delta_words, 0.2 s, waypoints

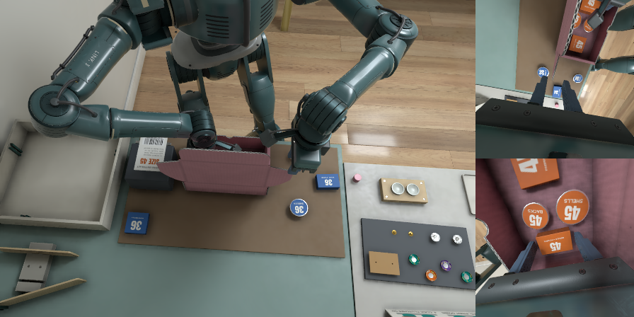R -77 891 407, -1 100 1, -6 1 -100, 75. L 135 688 316, -8 100 1, 6 0 100, 29. Base. Camera 926, 1 90 43, 100 -2 0

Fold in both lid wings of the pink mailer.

R up 18 B500500500
